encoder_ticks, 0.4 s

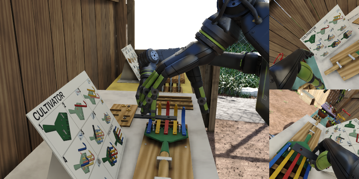R joints 93 31 -88 85 119 -66 -39, 476 -32 101, -10 0 -99, 0 100 0, 13, tips 15 27 124, 15 64 125, 7 45 63, -10 42 56, -22 42 51. L joints 96 73 -52 118 86 -101 41, 403 329 272, 0 0 -100, -100 0 0, 96, tips 15 12 123, 21 -106 124, 4 -106 125, -13 -107 122, -28 -104 102. Torso joints 326. Base. Camera 406 814 451, 16 -95 -28, -99 -16 -1
3103,2399,1043,3018,3403,1293,1608,13,15,27,124,15,64,125,7,45,63,-10,42,56,-22,42,51,3139,2876,1457,3386,3024,896,2520,96,15,12,123,21,-106,124,4,-106,125,-13,-107,122,-28,-104,102,326,0,0,2048

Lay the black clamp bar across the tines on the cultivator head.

3093,2402,1042,3021,3397,1300,1604,0,17,48,117,19,43,118,7,45,63,-10,42,56,-21,42,51,3138,2877,1458,3386,3025,896,2519,96,15,12,123,21,-106,124,4,-106,125,-13,-107,122,-28,-104,102,326,0,0,2048
